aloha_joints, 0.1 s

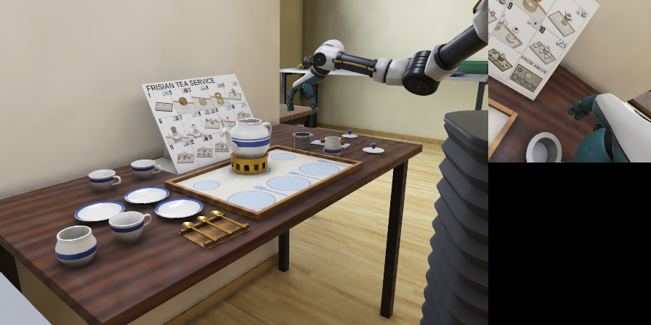R joints 30 52 68 35 -67 18, 494 -664 148, 0 1 -100, 82 -58 -1, 90, tips 15 -6 124, 23 100 125, 7 99 125, -10 40 66, -21 40 59. Torso joints 330. Base. Camera 383 780 396, 21 -93 -30, -98 -21 -2
[0.516, 0.912, 1.179, 0.616, -1.167, 0.322, 0.94, 0.015, -0.006, 0.124, 0.023, 0.100, 0.125, 0.007, 0.099, 0.125, -0.010, 0.040, 0.066, -0.021, 0.040, 0.059, 0.330, 0.000, 0.000, 0.000]

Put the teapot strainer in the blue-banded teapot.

[0.501, 0.885, 1.120, 0.591, -1.094, 0.306, 0.94, 0.015, -0.006, 0.124, 0.023, 0.100, 0.125, 0.007, 0.100, 0.125, -0.010, 0.040, 0.066, -0.021, 0.040, 0.059, 0.330, 0.000, 0.000, 0.000]
